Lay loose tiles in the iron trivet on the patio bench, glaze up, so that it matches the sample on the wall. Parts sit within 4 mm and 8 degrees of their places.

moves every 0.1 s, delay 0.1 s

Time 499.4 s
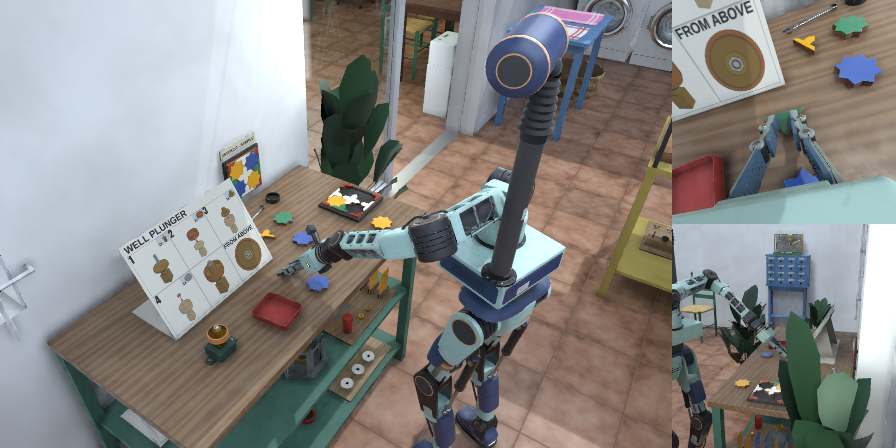C537 R466780565442568544560501580021e555681481

hold
hold
hold
R501493500
R502485502
R506480511500502500500
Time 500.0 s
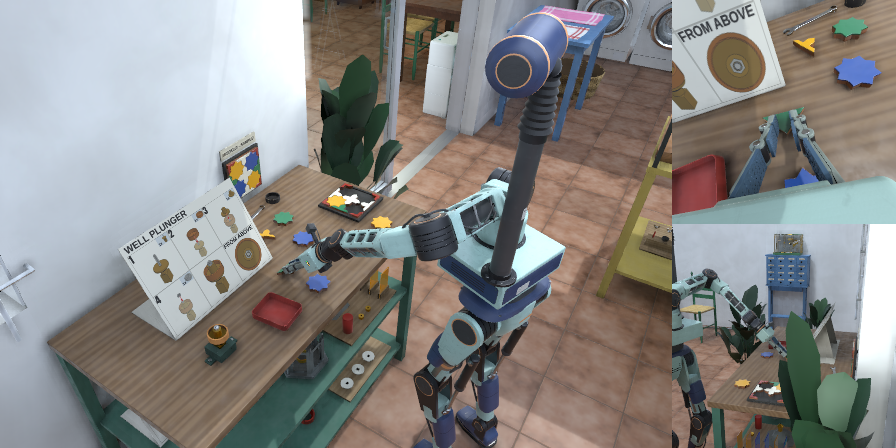C537 R466777565442568544560501580021e555678481

R511477521500505500500
R517481532500511500500
R521487539500516499500
R523491543500519499500
R523494541500519500500
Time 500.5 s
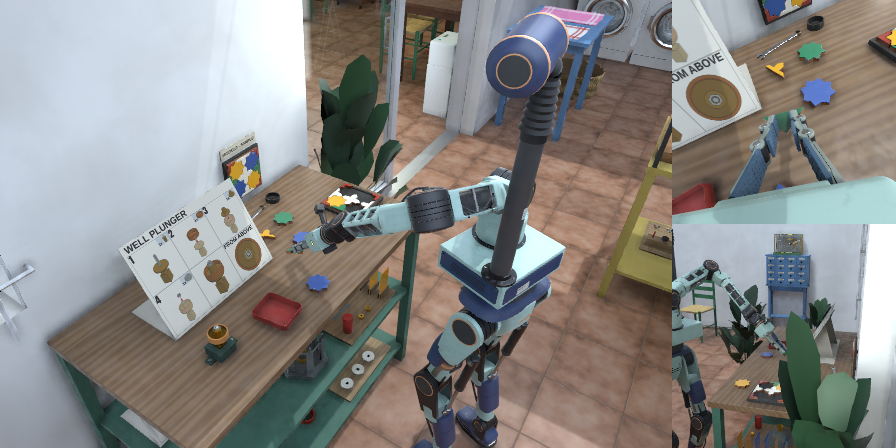C537 R474768580451569554574500567021e553668487

R522496541500519500500
R521497540500519500500
R522498542500519499500
R522499541500519499500
R522500541500519500500
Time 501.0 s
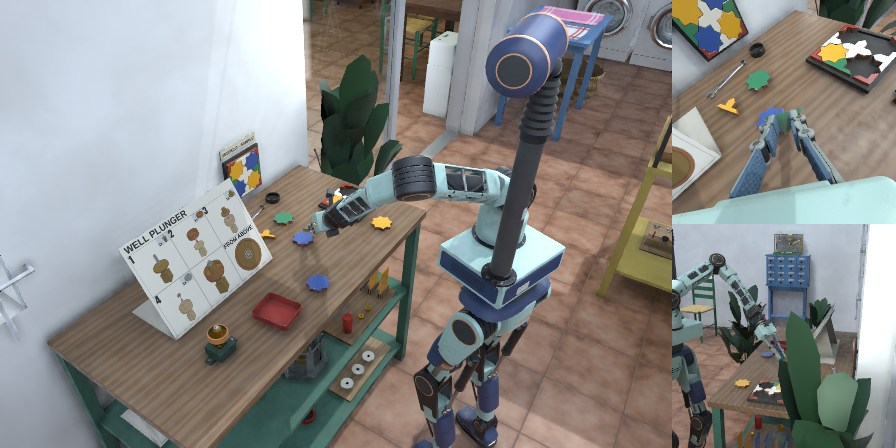C537 R487766604476569569594500533021e543656508

R521500541500519500500e487491541
R521500541500519500500e488492544
R521500541500518500500
R522501542500518500500e491497546
R522501542500519500500
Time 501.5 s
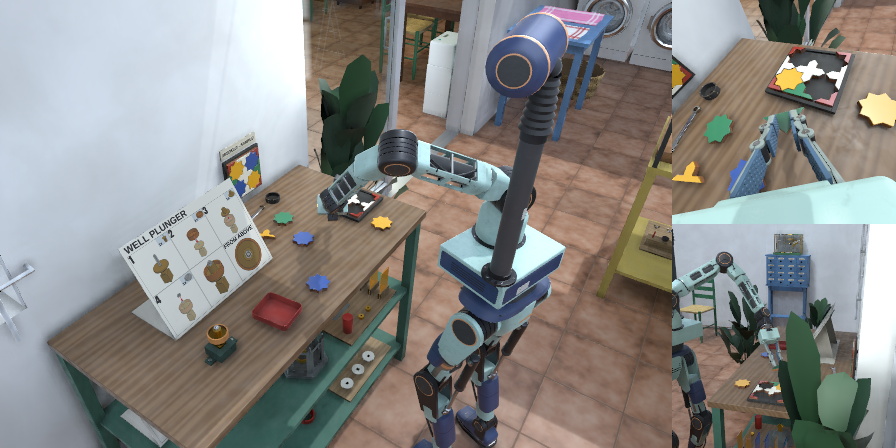C537 R498767624498568573600500502021e538654526

R522501543499519500500e494502549
R522502541499518500500e496504549
R522502541500518500500e498507550
R522503543501518500500e501510552
R522504543500518500500e504513554
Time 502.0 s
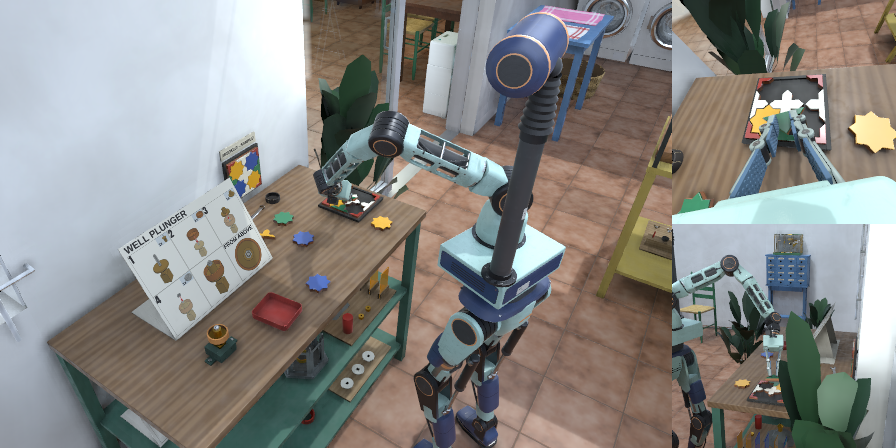C537 R509768647525569568594499467021e535655553

R522505543500517501500e504517549
R520505538500513501500e505516539
R517506531500508500500e507512533
R513505524501504500500e506509524
R508506516
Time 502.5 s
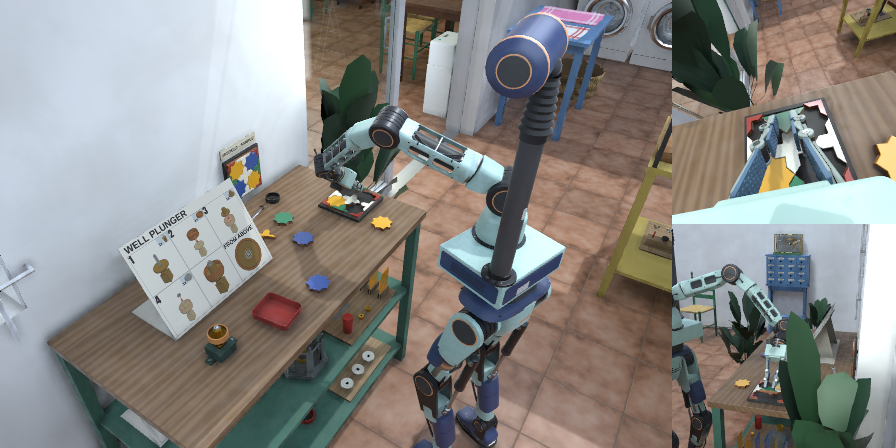C537 R520770668541569560583499444021e538663578

R504505508
R502504504
hold
R500501501
R500500500
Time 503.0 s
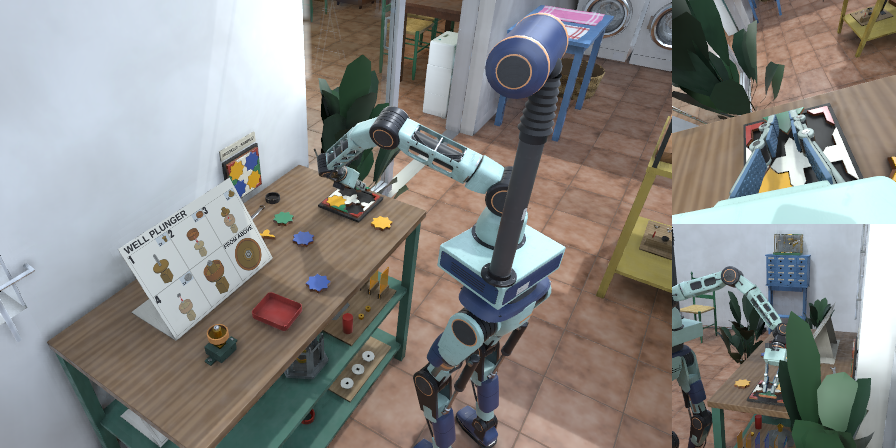C537 R522773671541569560583500444021e539666582

hold
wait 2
R500501500499500500500
R501503500498501500500
R501506500
R501509500
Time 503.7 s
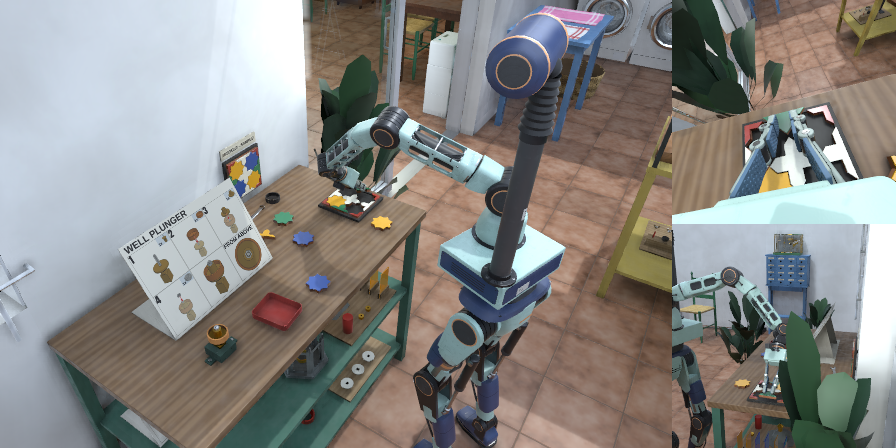C537 R522774671541570559583499444021e539666583

R500509500
R500507500
R500505500
R500503500500500501510
hold
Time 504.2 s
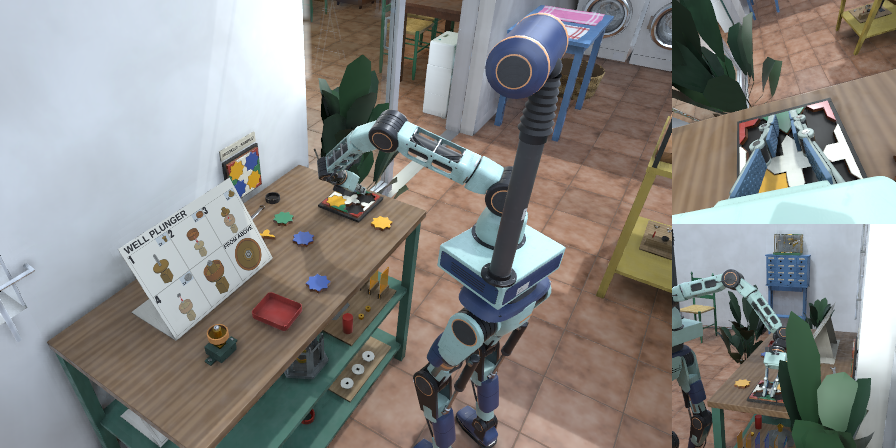C537 R522777671541570559583499444022e538669584

hold
hold
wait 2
R500494500
R501487499500499500540
R504481492500496500540
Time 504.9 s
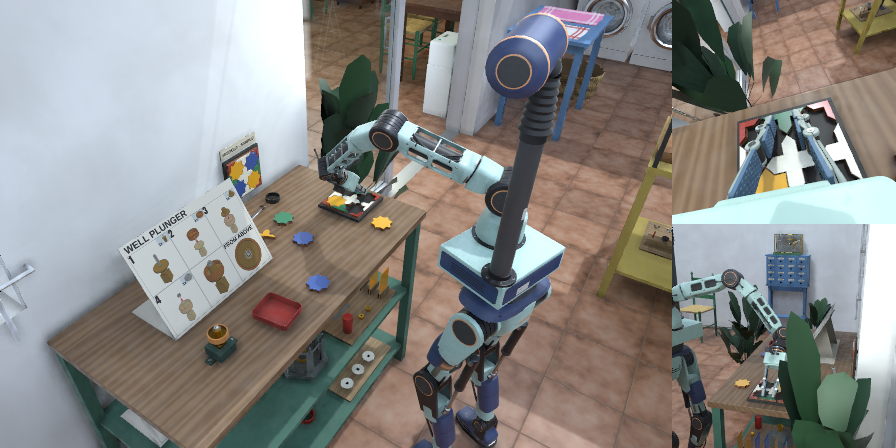C537 R522776671540570559583500444031e539666583

R507478484500493500540
R511481473500488500540
R513488465500484499540
R515493461500483499532
R515495461499483500500e500479450
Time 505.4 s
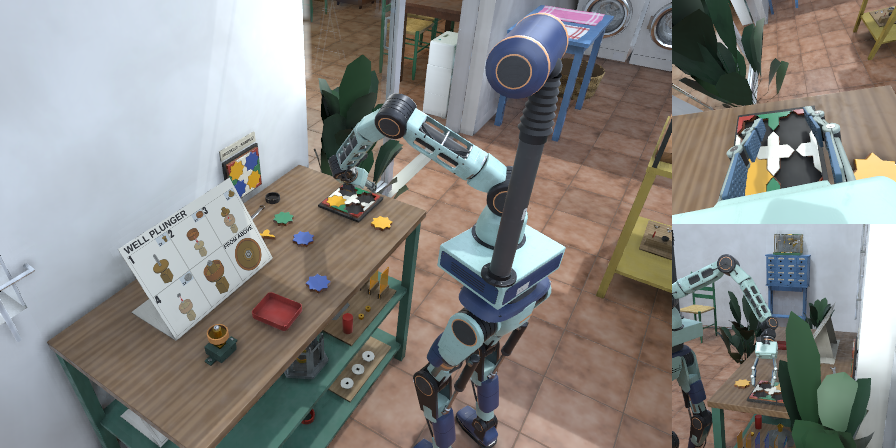C537 R526767661529570566591500460076e541651571

R515498461499484500500e498488444
R515499462500485499500e496499439
R512500469500488499500e495508444
R510504477499491499500
R511504481499493499500
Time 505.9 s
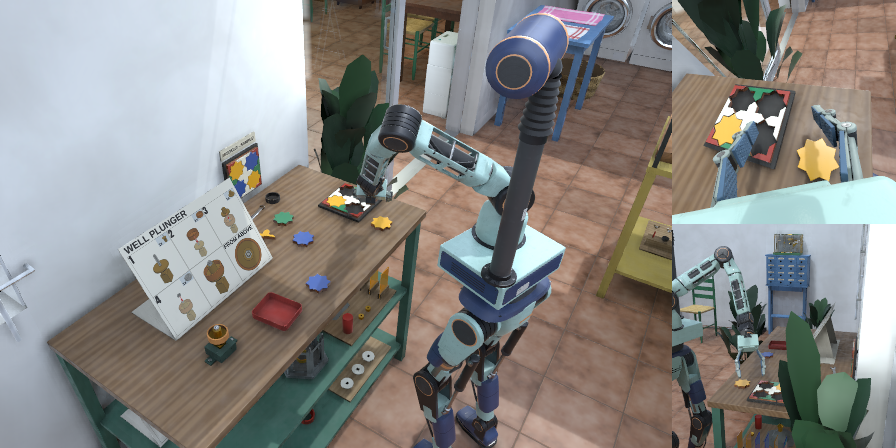C537 R534765641508570571599500489094e540647539

R509500482500493499500
R507498478501491500500
R508502477500490501500
R507505480500493501500e512539462
R506507486500496500500e508523479
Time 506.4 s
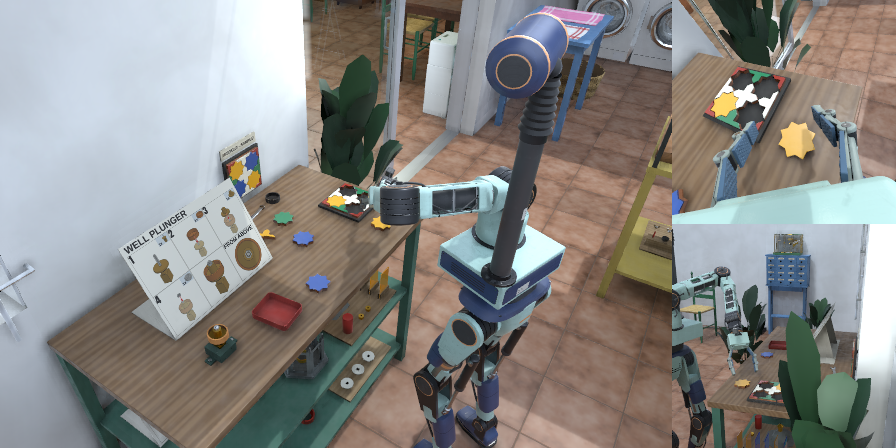C537 R539766630496571571600500505094e539678502

R505507494e503512491
R502506500
R501504502
R500502501
hold
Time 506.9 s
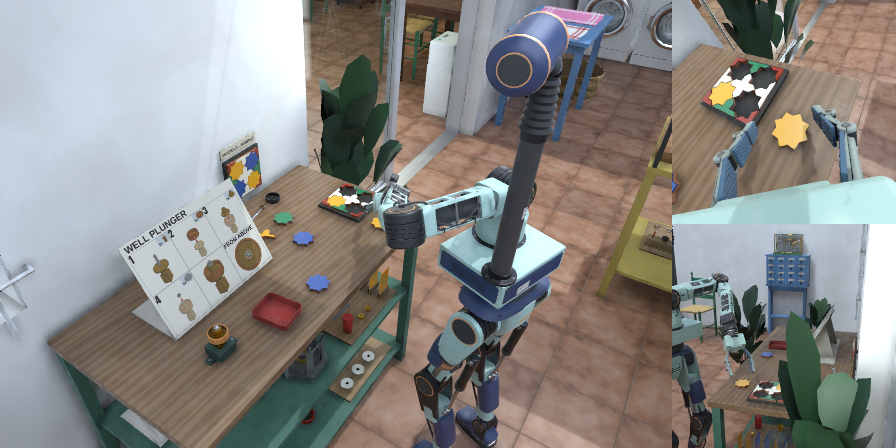C537 R541769627494570571600500509094e541686497

hold
hold
R500504507501500500473
R501509512
R501514511500501500500
R501517508
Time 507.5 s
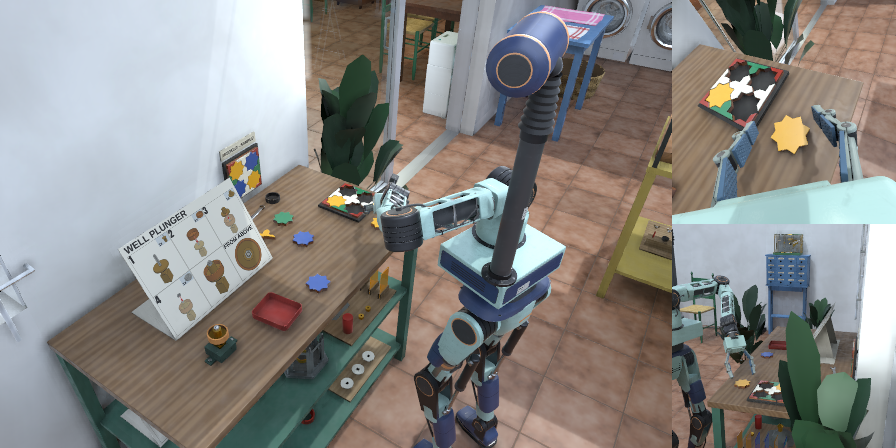C537 R541772630494570571600500508094e539691500

R500515504
R500511501
R500507500
R500504500e501508499
hold
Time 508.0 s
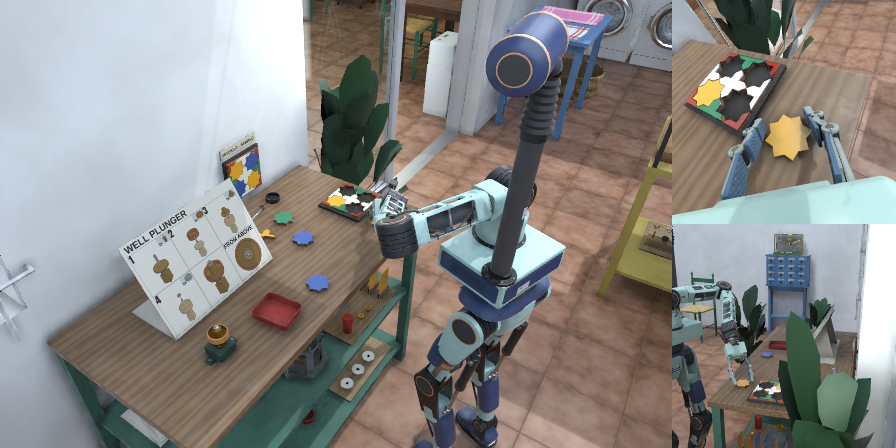C537 R542778632495570571600500507067e538697501

hold
hold
R500500500500500500460
R500500500500500500460
R500500500500500500460
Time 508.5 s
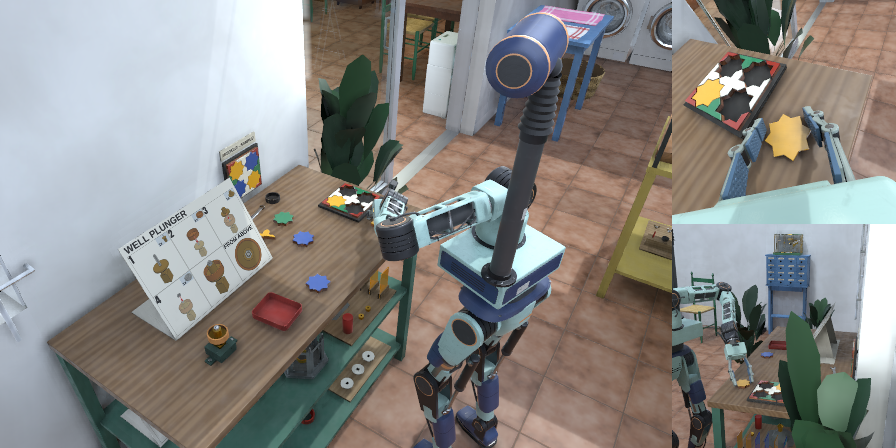C537 R542778632495570571600500507066e538697501

R500500500500500500460
R500500500500500500490
R500500500500500500490
R500500500500500500490
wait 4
R500494500
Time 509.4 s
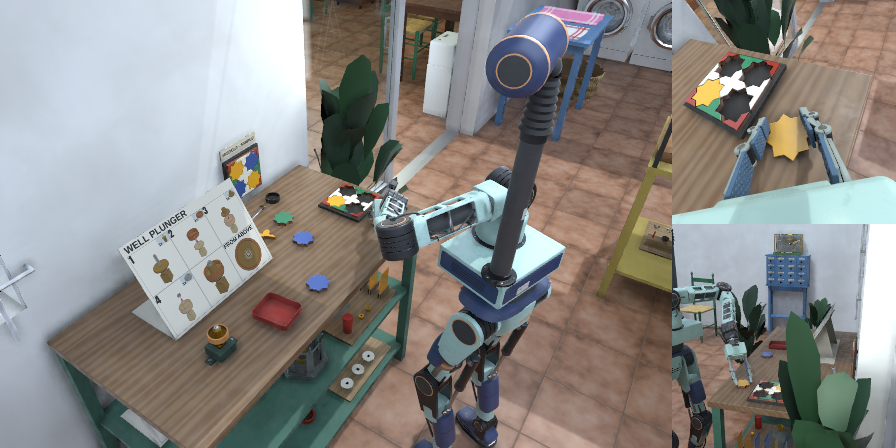C537 R542778632495570571600500507054e538697501

R499486502
R497478508500499500500
R494475518500498500500
R489480532500497500500e486496527
R484487543500495500500e483508538
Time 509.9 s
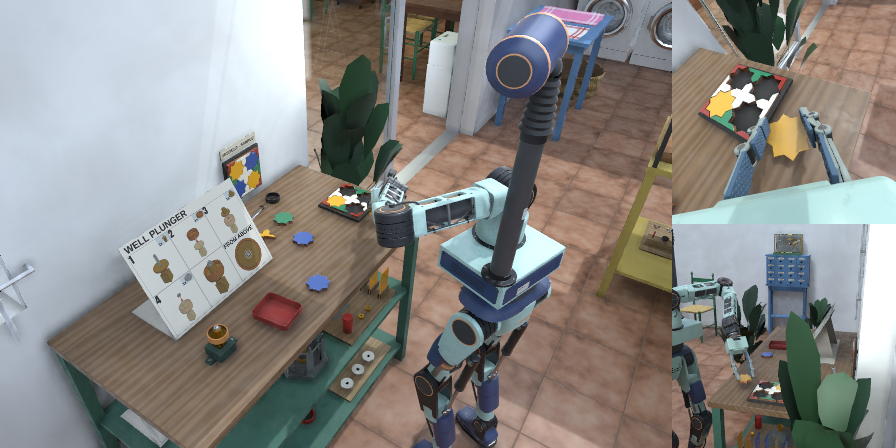C537 R539768639493570571599500510054e534690508

R482494549500494500500e482515545
R483498549501495501500e484516545
R485501542501496501500e490514541
R488505533501496500500e494515532
R491507524e496511522
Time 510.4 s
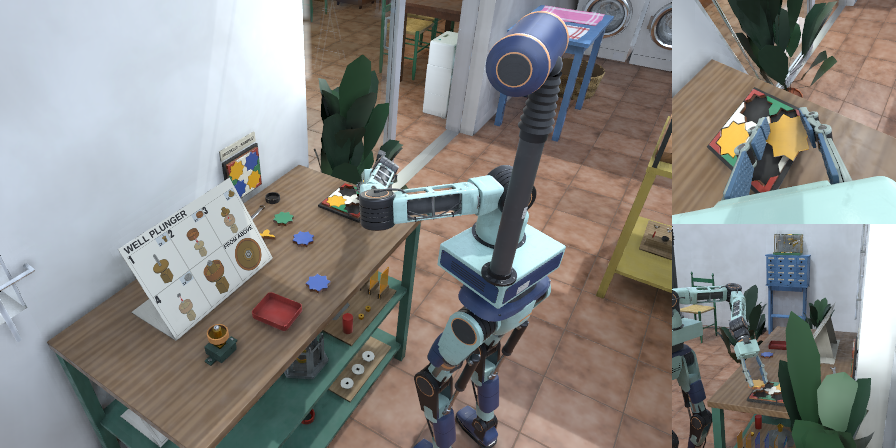C537 R531767662488571570598500518054e528695527

R494509515500499501500e498510516
R497507507
R498504502
R500504500
hold
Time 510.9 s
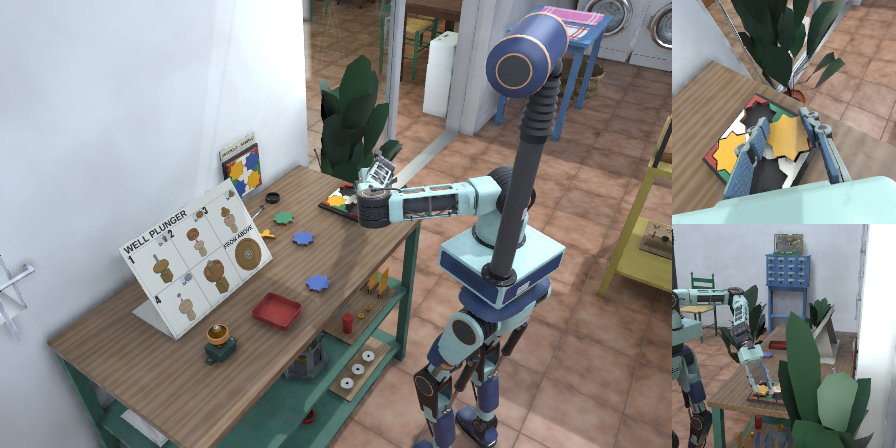C537 R528771667486571569598500519054e527700535

hold
R500500500
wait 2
R500501500
R500503500
R500505501
R500506500
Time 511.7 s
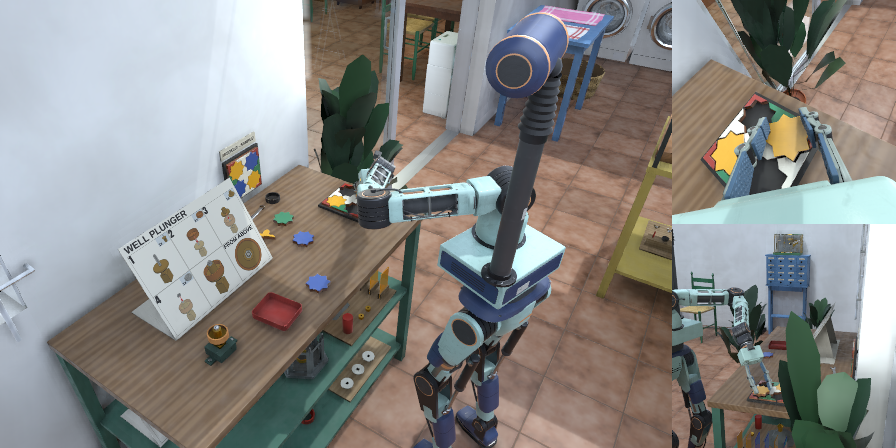C537 R528772667486571569598500519054e527700535

R500506500
R500505500
hold
R500502499500500500510
R500501499
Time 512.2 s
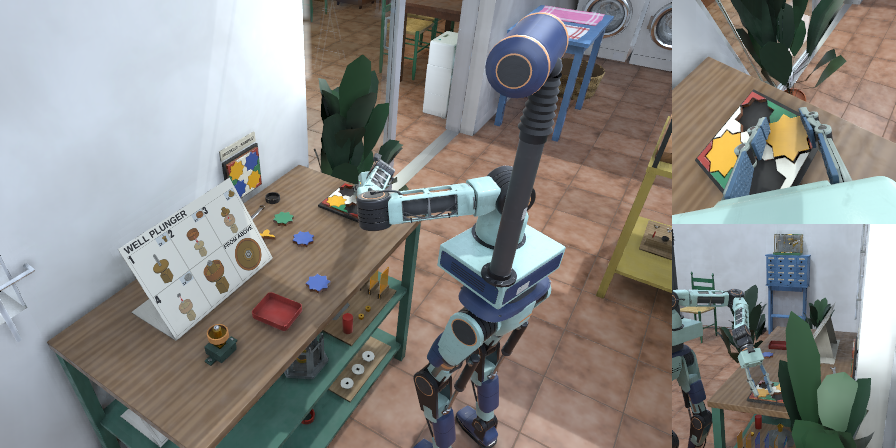C537 R528775668486571569598500519054e527702535

hold
hold
hold
hold
R500493499
R500488499
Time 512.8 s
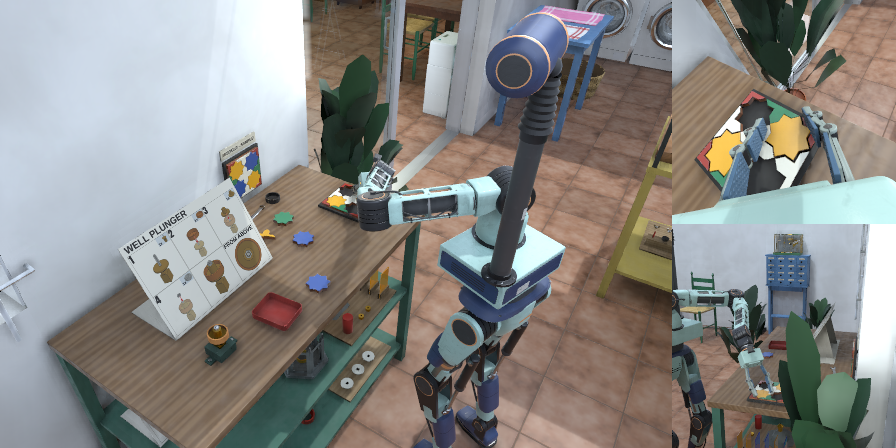C537 R528775667486571569598500519064e527702535

R500490499e499483502
R500497500e498476506
Re499470510
Re500471511
R499498498500500500530e501474507
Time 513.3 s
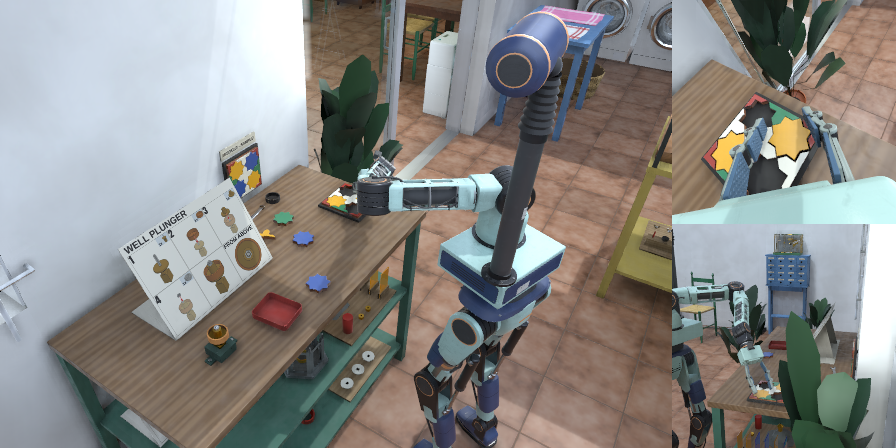C537 R528772667486571569598500520064e526692537

R496492486500498500500e503478493
R492487473500495500500e504485474
R488488461500490500500e506498463
R486492455500485500500e508508459
R486496454500483500500e509513458
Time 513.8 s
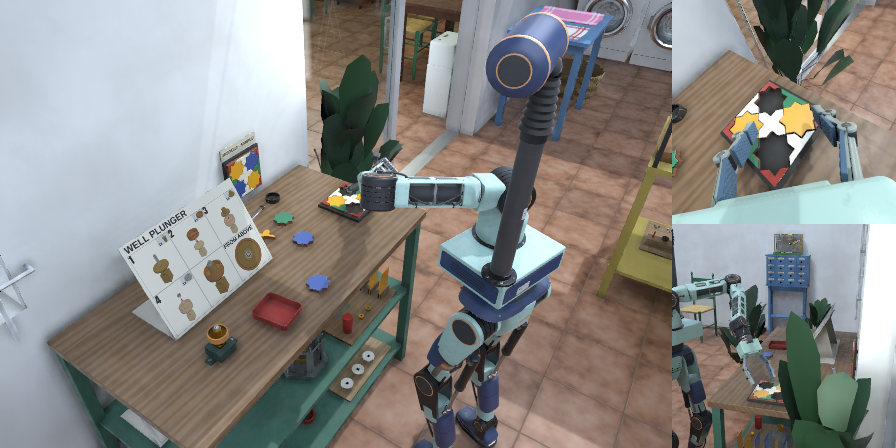C537 R524767654478571568595500530094e528683529

R486497454500482500500e510512462
R487498455500481500500e511513467
R487499456500481500500e512513468
R486499454500481500500e513510472
R486499455499482500500e513507473
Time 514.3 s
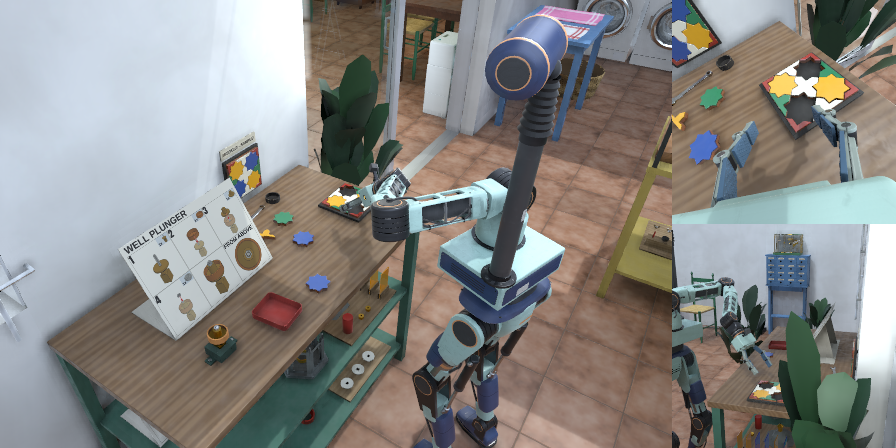C537 R517766629457570557580500560094e534690509

R486500455499481500500e512506477
R486500456500481500500e513506477
R485499455500481500500e513504479
R485501454499481500500e513504480
R485500455499481500500e512502484
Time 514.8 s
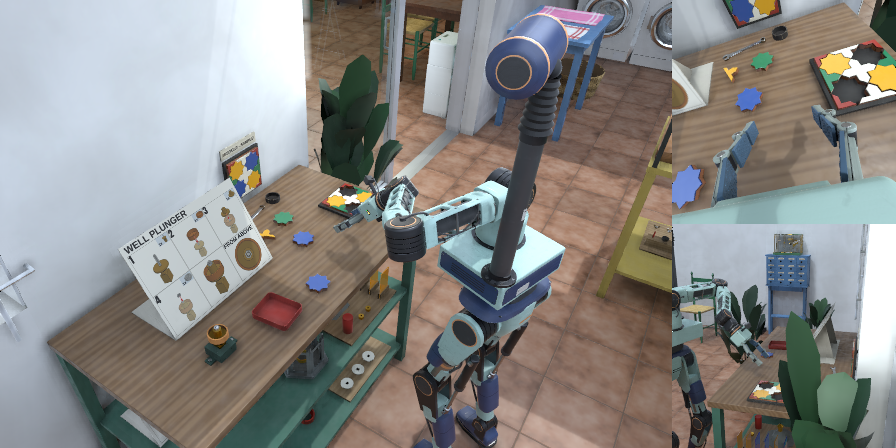C537 R509765602439570537552500586094e543693492

R485503456499481500500e511506484
R484501455499481500500e511505485
R485502456500481500500e511503486
R485502456500482500500e511501488
R484502456499482500500e511502488
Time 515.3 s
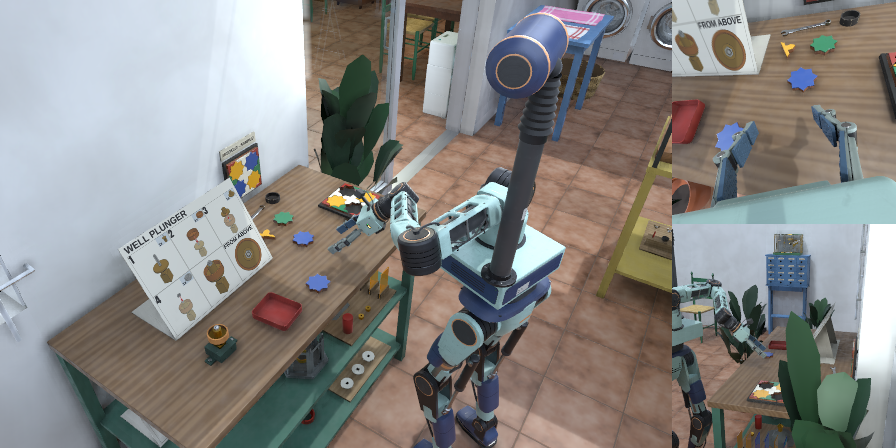C537 R502765581431571517523499597094e549694485

R482503455499481500500e510504489
R482504456500482500500e510502491
R483504462500487500500e510494491
R485504469499492500500e506479495
R488505478e503473499
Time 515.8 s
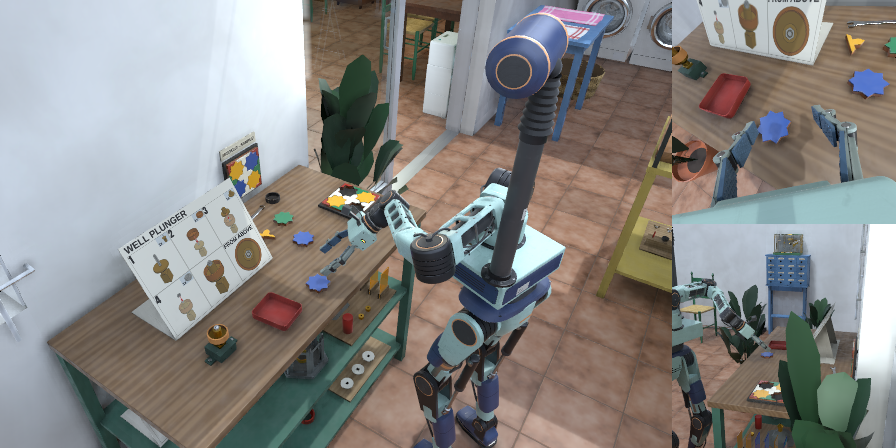C537 R492768557430571495493500600094e556691478

R490505486e501476502
R494504493e500485501
R496503497500500500500e500496500
hold
hold
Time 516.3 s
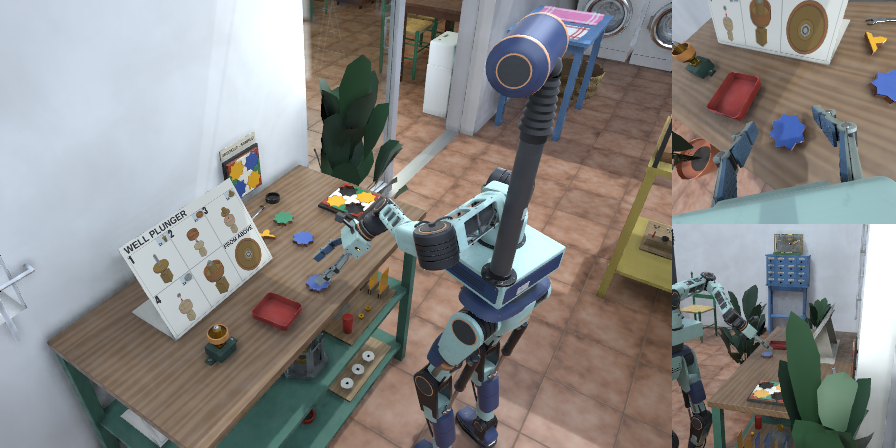C537 R489770552430571494492500600094e557685478

R500500500
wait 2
R499501500500500500473
R494504499
R489509498
R489514498
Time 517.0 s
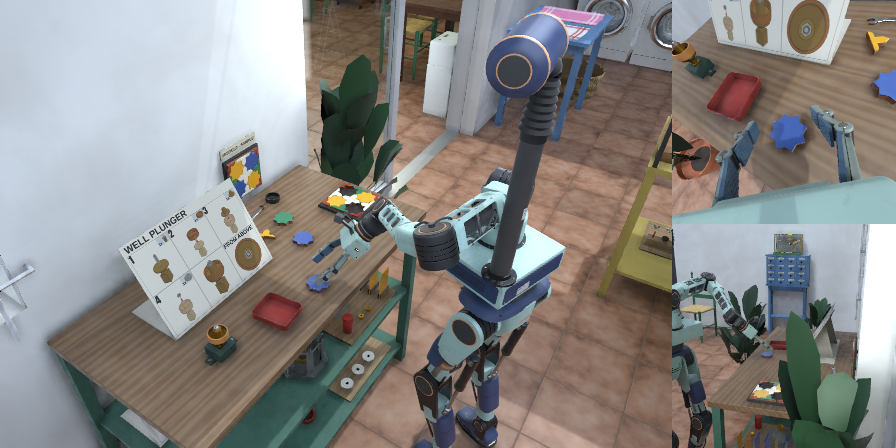C537 R487771552430571494492500600078e556686479

R493516498e497512502
R496514499e498512501
R499512500e499510500
R500507500e499506501
R500503500e500503500
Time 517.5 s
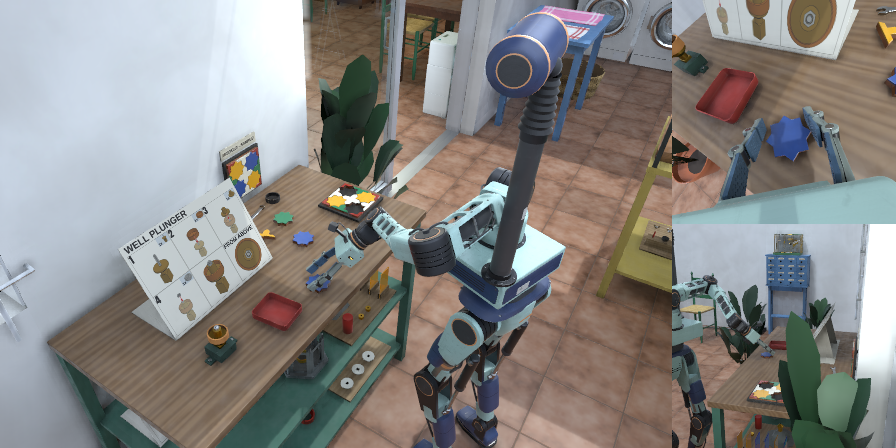C537 R484778551430571494492500600067e555691480

R500501500
R500501500500500500460
R500500500500500500460
R500500500500500500460
R500500500500500500460
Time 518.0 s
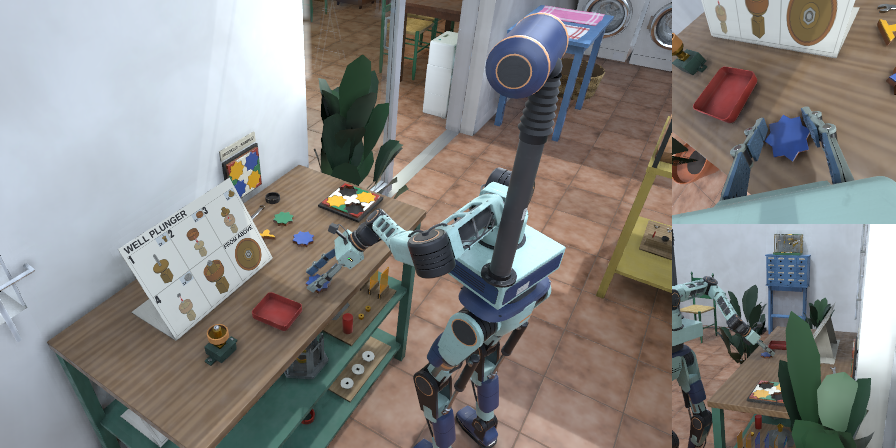C537 R484779551430571494492500600057e555691480

R500500500500500500490
R500500500500500500490
R500500500500500500490
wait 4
R501493500
R501486503
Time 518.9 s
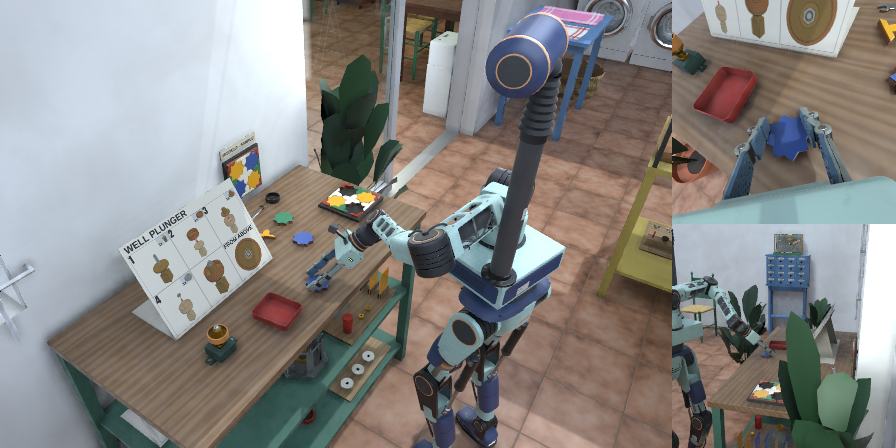C537 R484779551430571494492500600054e555691480

R504479512500501500500e497487503
R507477523500503500500e492489509
R512481537500507500500e486493516
R515486547500510500500e481495522
R517491552500511500500e478500526
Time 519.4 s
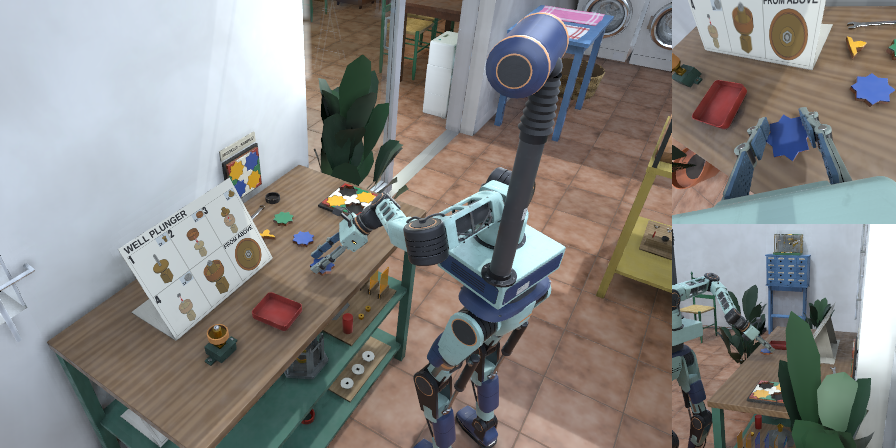C537 R488768564430571499499500600054e552686483

R516494552500511500500e478501526
R517497553500512500500e478504529
R517498553500512500500e479505530
R517499554500512500500e479505534
R517499553501512500500e482506534
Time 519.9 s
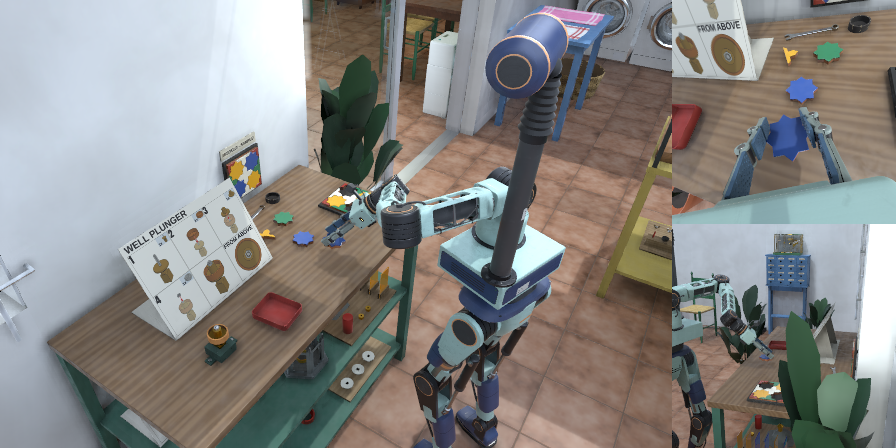C537 R498766596431571515523501597054e537687503

R517500553501512500500e483504534
R517500552500512500500e485506536
R517501553500512500500e486505536
R517503552501512500500e489506537
R517503553501512500500e490505536
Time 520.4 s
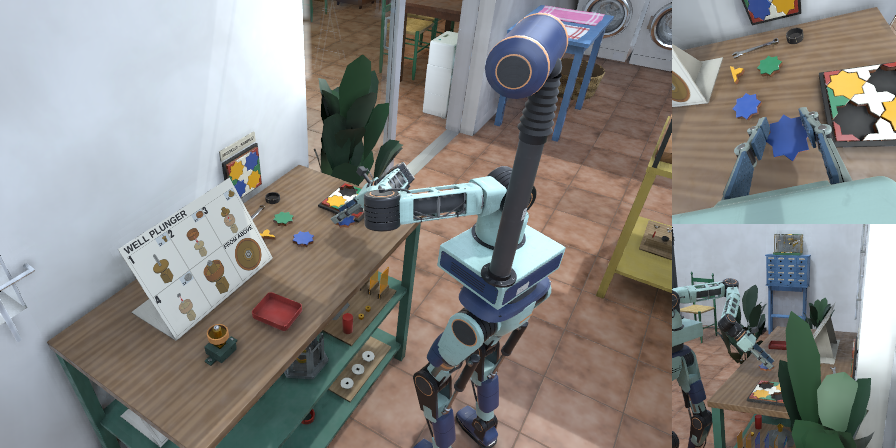C537 R506766622435571529541501591054e530690519

R517505551500511500500e492509536
R515505545500509500500e494509533
R512506536501506500500
R508505525
R506505517
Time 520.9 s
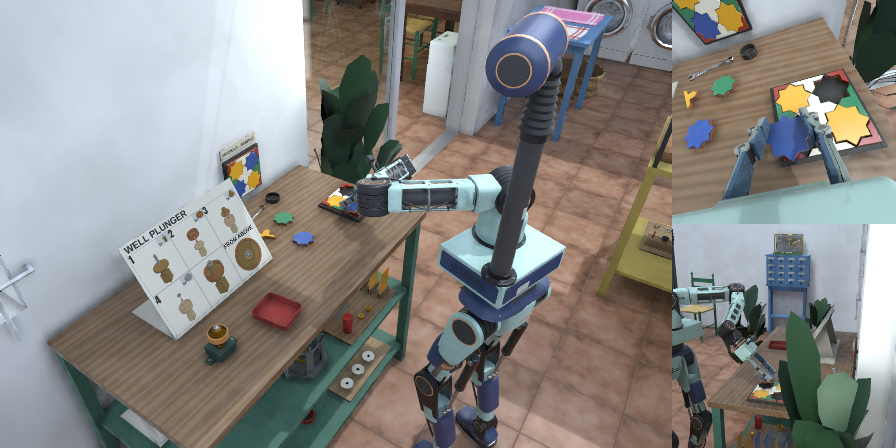C537 R514769645440570539555501584054e526694539

R504505510500501499500
R502504505
R500503501
R500501500
hold
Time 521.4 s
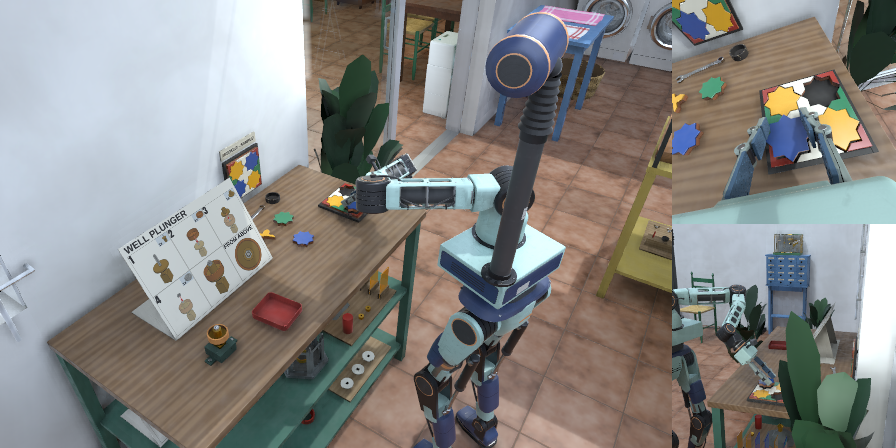C537 R515772649441571539556500583054e526695544

R500500500
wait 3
R501501500500500501500
R501502500e499506503
R501505500
R500506500
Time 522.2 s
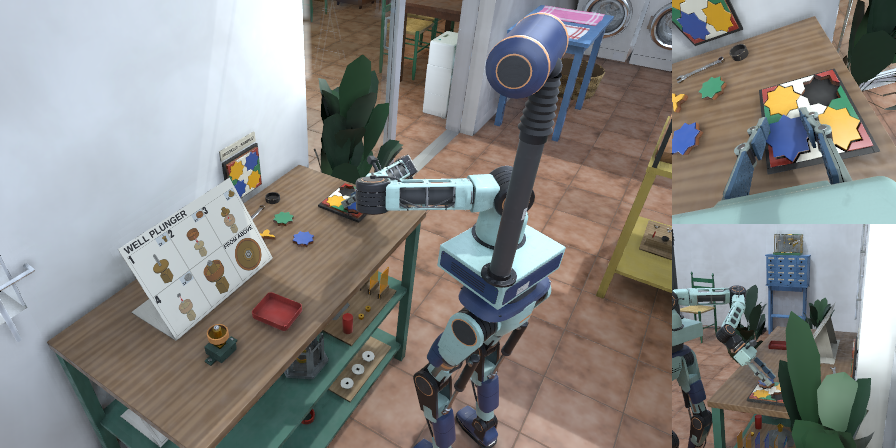C537 R515773650441570539556501583054e526696545

R500506500
R500505500
R500503500
R500501500500499500510
hold
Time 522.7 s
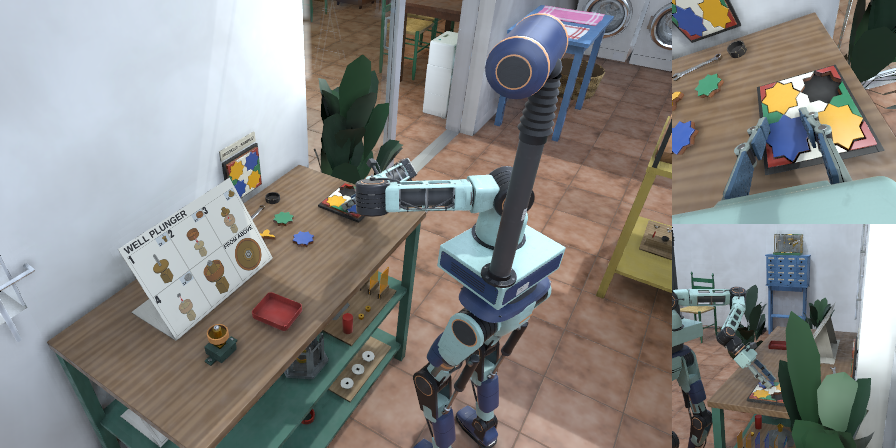C537 R515775649441570539556501583054e526698545

hold
hold
hold
hold
R500495500
R499488498500500500530e500494496
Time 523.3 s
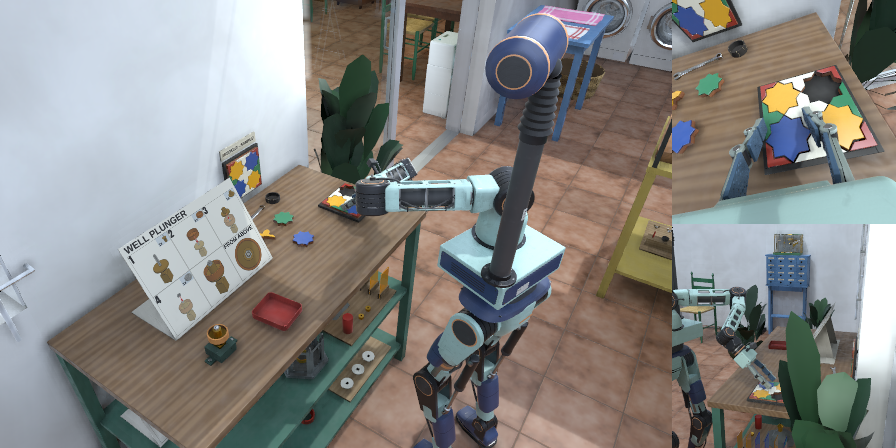C537 R515775649440570539555501584064e526698545

R495483490e500489486
R490482480500499500500
R484487469500497500500e503489469
R478492462500496501500e505493461
R476496459501496501500e507492458
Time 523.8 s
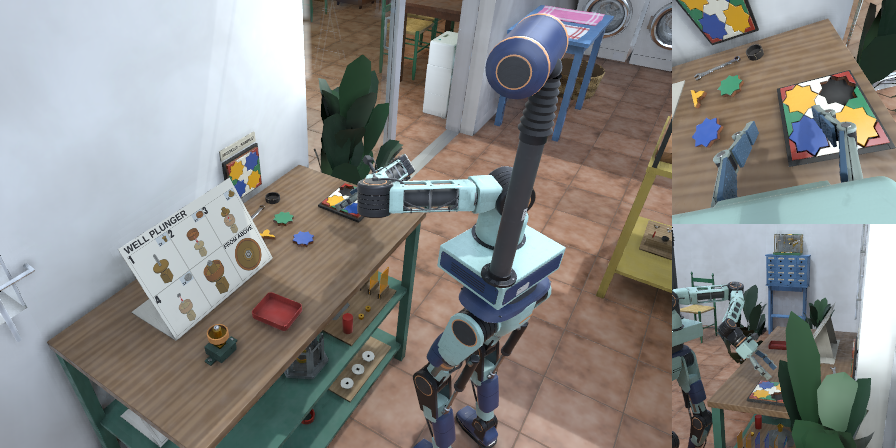C537 R510767639439570537553501585094e527692536

R476497458501496501500e510492459
R476499458500495501500e511494459
R475501457500495500500e514496460
R474499459500496500500e515493463
R474502461500496501500
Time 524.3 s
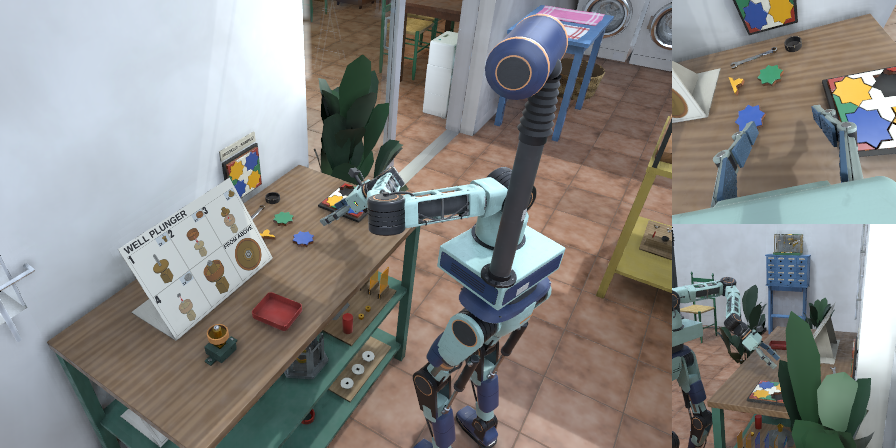C537 R496766616436569533546500589094e532689513

R475504468500496501500
R478506475500497500500e510501481
R483506484e506502489
R488506492e503504494
R492505497e500502500
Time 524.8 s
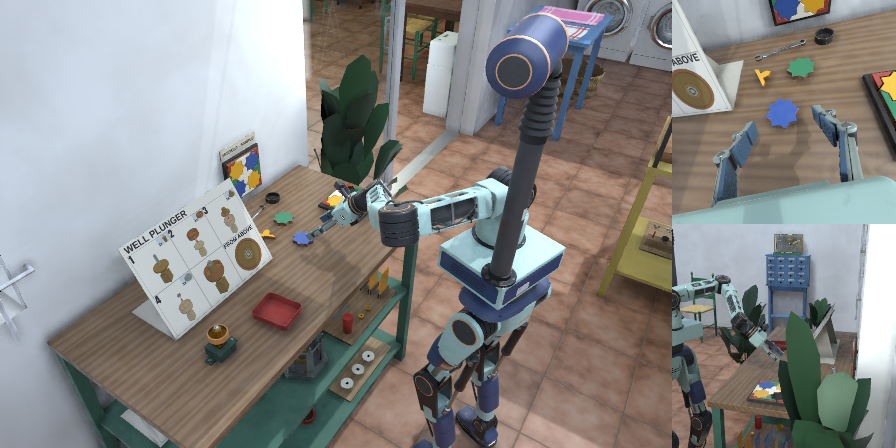C537 R485769602434569530542500591094e538687501

R495503499e499501502
R497501501
hold
hold
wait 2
R495505502500500500473
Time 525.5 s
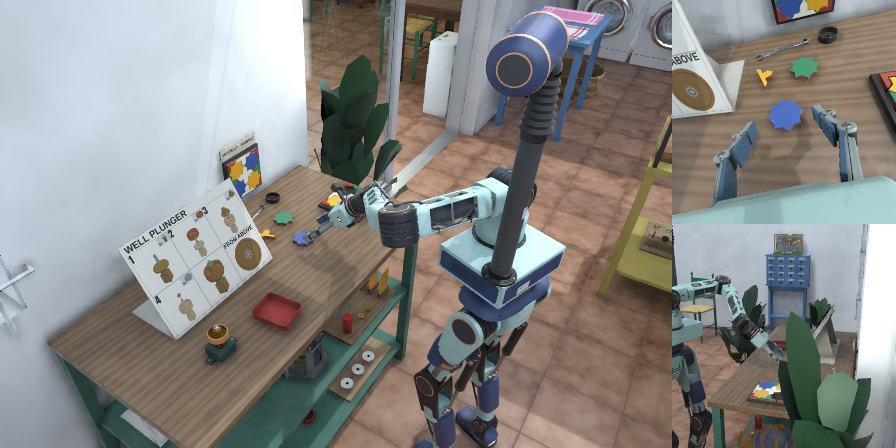C537 R483770602434569530542500591094e538688501

R490510505
R490514505
R494515503500499501500
R497514501e498517502
R499512501
